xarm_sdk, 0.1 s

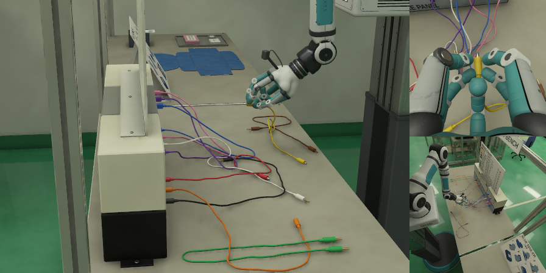R 445 209 158, 75 -10 -65, -60 -52 -61, 23, tips 0 -25 147, 24 -8 146, 10 8 143, 13 -17 93, -9 -4 141. Base. Camera 815 1959 716, -12 -93 -35, -99 12 0
arm.set_servo_cartesian([445.3, 209.3, 158.0, -136.9, -26.7, -71.6])
arm.set_gripper_position(124)
arm.move_thumb(0.0, -24.5, 146.5)
arm.move_index(23.6, -8.0, 146.3)
arm.move_middle(10.0, 7.9, 142.6)
arm.move_ring(12.7, -17.2, 93.4)
arm.move_little(-8.9, -4.3, 141.4)
base.move(0.0, 0.0, 0.0)

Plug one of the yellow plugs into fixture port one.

arm.set_servo_cartesian([440.1, 218.9, 157.6, -137.2, -26.3, -70.4])
arm.set_gripper_position(45)
arm.move_thumb(0.0, -24.7, 147.3)
arm.move_index(23.7, -8.1, 146.3)
arm.move_middle(-0.2, -0.2, 134.9)
arm.move_ring(12.5, -17.3, 93.7)
arm.move_little(1.5, 1.9, 133.9)
base.move(0.0, -0.1, 0.0)
